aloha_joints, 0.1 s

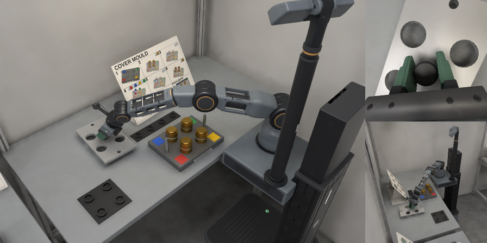R joints -44 71 40 -18 36 30, 613 494 939, 53 26 -81, 44 -90 -1, 33. Torso joints 544. Base. Camera -422 1027 1967, 54 -53 -65, -70 -72 1
[-0.776, 1.234, 0.699, -0.315, 0.627, 0.527, 0.36, 0.544, 0.000, 0.000, 0.000]

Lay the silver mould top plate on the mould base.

[-0.801, 1.074, 0.866, -0.459, 0.673, 0.786, 0.00, 0.544, 0.000, 0.000, 0.001]
